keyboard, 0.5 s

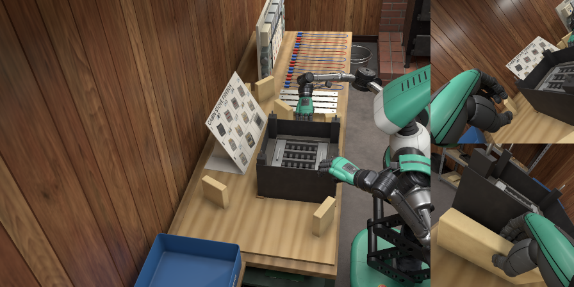R 288 1244 1574, 5 97 -24, -24 -22 -95, 26, tips 15 29 124, 20 70 125, 4 70 125, -12 70 122, -28 70 109. L 265 1043 1061, -38 81 44, 53 58 -62, 22, tips 15 -28 124, 20 -66 125, 4 -66 125, -13 -66 122, -27 -68 109. Base. Camera 1360, -7 63 77, 99 11 0

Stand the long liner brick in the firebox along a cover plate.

R> d2 r6 w10 i5 l1 x15 L> x1
